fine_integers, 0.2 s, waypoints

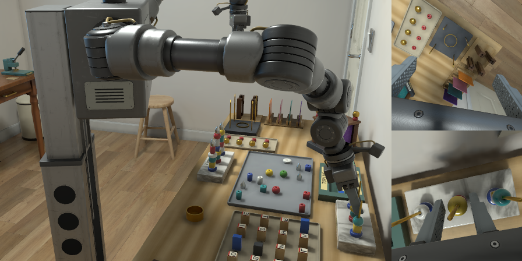R 638 -326 71, 38 -14 -91, -34 -94 0, 36. L 447 380 333, 0 0 -100, 0 100 0, 110. Camera 200 -1146 592, 6 93 -36, 100 -6 0
63756,-32644,7107,29586,-5140,6316,3583,44718,37998,33349,16,31413,-2,11000

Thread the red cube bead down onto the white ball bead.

63756,-32645,11107,29541,-5130,6348,3583,44700,37996,33365,16,31411,-1,11000
